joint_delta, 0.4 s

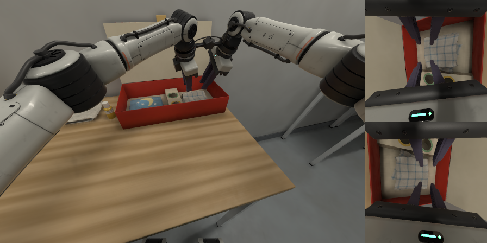R joints 104 15 -97 43 -74 71 -73, 707 -102 901, 35 28 -89, 91 14 40, 29. L joints 100 -5 -85 39 78 -78 -28, 688 -24 901, 45 -8 -89, -86 -31 -40, 29. Torso joints 194. Base. Head 0 43. Camera 153 0 1168, 73 0 -68, 0 -100 0

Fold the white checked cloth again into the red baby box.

R503504501506501503502500 L502501502504501496501500 B500500500
